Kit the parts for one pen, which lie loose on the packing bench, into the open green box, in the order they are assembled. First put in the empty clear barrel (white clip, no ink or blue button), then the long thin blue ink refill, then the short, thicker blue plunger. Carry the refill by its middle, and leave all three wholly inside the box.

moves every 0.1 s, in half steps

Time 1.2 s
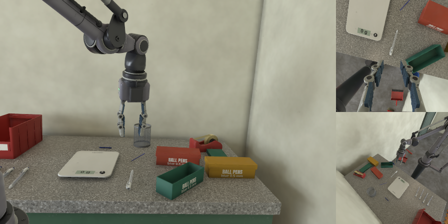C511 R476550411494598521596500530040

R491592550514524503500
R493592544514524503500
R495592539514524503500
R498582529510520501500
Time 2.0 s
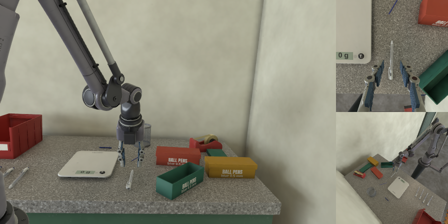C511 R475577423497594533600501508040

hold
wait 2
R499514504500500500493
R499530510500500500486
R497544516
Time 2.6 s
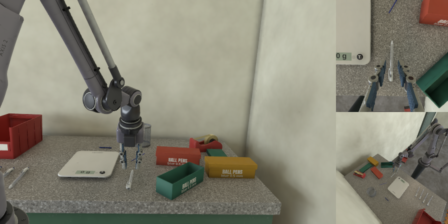C511 R475580424497594533600501509026

R497550516
R498542512
R499528508
R499516504
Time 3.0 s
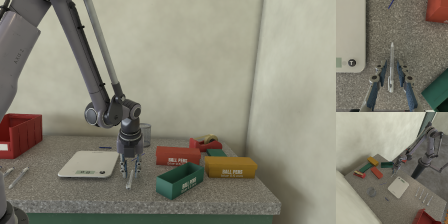C511 R474589427497594533600500509026

R500508500
hold
hold
hold
R500500500500498500482
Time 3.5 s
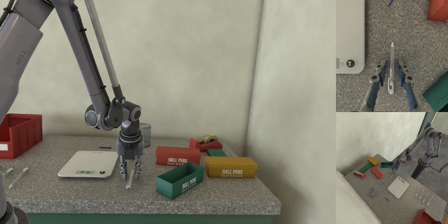C511 R474590427497594533600501509026

hold
hold
hold
R500500500500500500497
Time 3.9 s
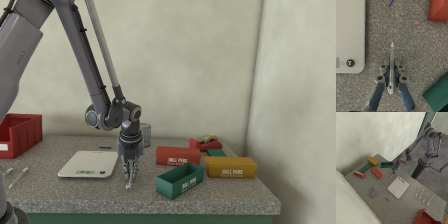C511 R474590427496594533600501509009

hold
hold
hold
R500494500
R500486500
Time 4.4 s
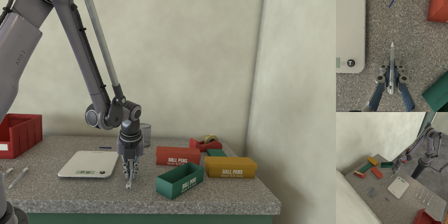C511 R474589427496594533600501510008

R500466500
R504446499500504500500
R522428497500518500500
R544420494500534500500
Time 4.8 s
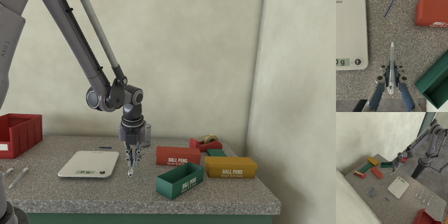C511 R478576426499594533600501501008

R568436492500544500500
R591460489500550500500
R602480487502554501500
R605494486501554498500
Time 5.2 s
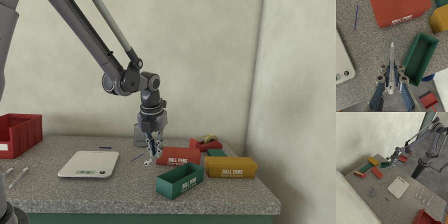C511 R497569424511594531593501464008

R603504485501552498500
R596512487500548500500
R572518489500534500500
R544522494499520497500
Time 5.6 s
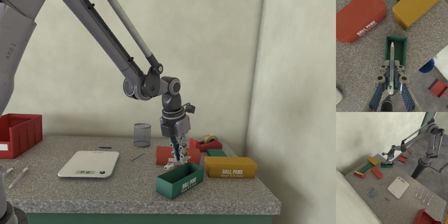C511 R515572421519595526578501438008

R520516497
R504506499500502500500
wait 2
R500500500
hold
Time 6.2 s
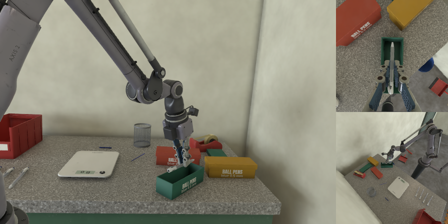C511 R516573421520595526577501436008

R500510500
R497524501
R497542501
R499560502
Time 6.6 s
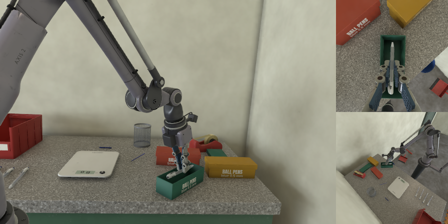C511 R516580421520594526577501436008

R500560500
R500544500
R500526500
R500512500
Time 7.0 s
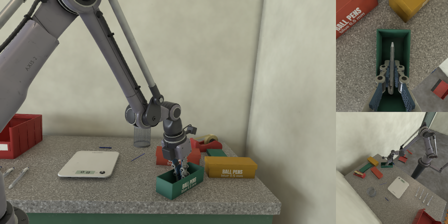C511 R516588421520594526577501436008

R500506500
hold
R500500500500500500505
hold
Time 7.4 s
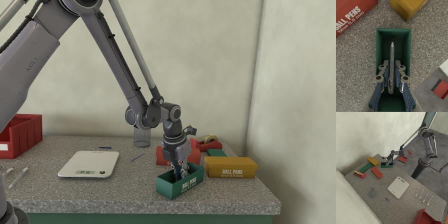C511 R516589421520595526577501436014

hold
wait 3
R500490500
R500476500
R500450500
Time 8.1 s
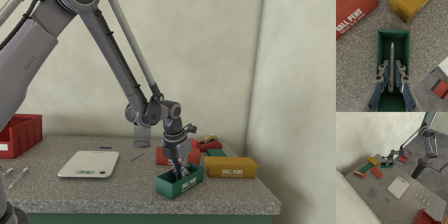C511 R516586421520595526577501436014

R497428503
R479426518503498497500
R457436538506496496509
R438458555508492494500
